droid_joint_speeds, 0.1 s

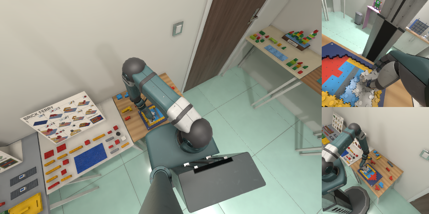R joints -30 70 99 46 -156, 350 138 79, 11 -22 -97, -98 -19 -7, 38, tips 17 18 125, 21 72 126, 4 71 126. Torso joints 825. Base. Camera -2 157 994, 40 -11 -91, -27 -96 0

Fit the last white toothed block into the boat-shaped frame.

[-0.03, 0.18, -0.13, 0.11, -0.37, 0.76, 0.000, 0.000, 0.000, 0.000, 0.000, 0.000, 0.000, 0.000, 0.000, 0.001, 0.000, 0.000, 0.00]
